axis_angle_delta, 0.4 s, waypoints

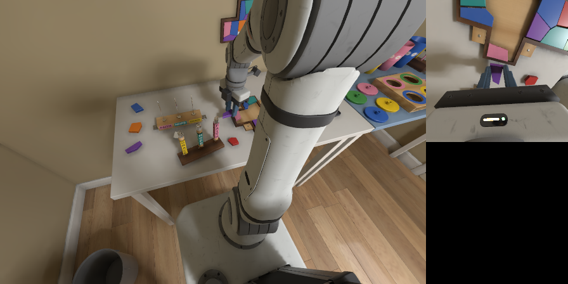R 430 -90 52, 0 1 -100, -95 -32 -1, 27. Camera -8 128 527, 54 -18 -82, -31 -95 0

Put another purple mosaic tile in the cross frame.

position: 2.7 -11.2 -0.2; rotation: -0.14 -0.02 -0.99 4.7; gripper: 1.9
